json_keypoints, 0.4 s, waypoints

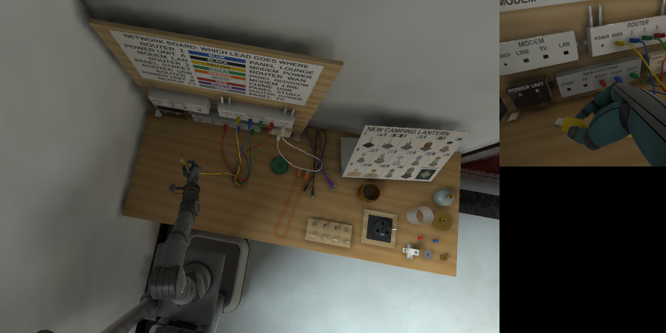R 513 124 151, 44 67 -60, 83 -55 0, 3, tips 13 29 103, 14 52 105, 6 38 52. Base. Camera 322 -166 1356, 19 2 -98, 18 -98 1
{"arm": {"points": [460.0, 43.7, 223.2, 503.1, 130.2, 151.2, 522.4, 117.5, 151.2], "thumb": [13.3, 28.9, 103.5], "index": [13.6, 51.8, 104.8], "middle": [5.7, 37.5, 52.4]}, "base": [0.0, 0.0, 0.000]}

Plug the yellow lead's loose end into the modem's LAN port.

{"arm": {"points": [476.9, 71.2, 256.5, 557.8, 124.0, 184.5, 566.9, 106.2, 184.5], "thumb": [15.3, 45.6, 97.3], "index": [16.1, 34.9, 98.3], "middle": [5.7, 37.5, 52.3]}}
